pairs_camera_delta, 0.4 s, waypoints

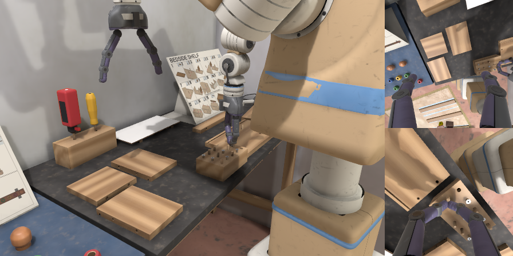R 119 41 920, 0 93 35, 21 35 -92, 0, tips 0 -9 145, 0 4 145. L -142 -131 705, 0 94 35, 76 -23 61, 126, tips 0 75 146, 0 -74 147. Base. Camera 430, 0 -93 -36

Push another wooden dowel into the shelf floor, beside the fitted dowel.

R: position x=+0 y=-35 z=-14 rotation rx=+0.0 ry=-0.1 rz=+0.0 grip=+15 thumb thumb_x=+0 thumb_y=-7 thumb_z=+1 index index_x=+0 index_y=+12 index_z=+2 | L: position x=+0 y=+0 z=+0 rotation rx=-0.1 ry=+0.0 rz=+0.0 | base forward=+0 left=+0 turn_left=+0.0
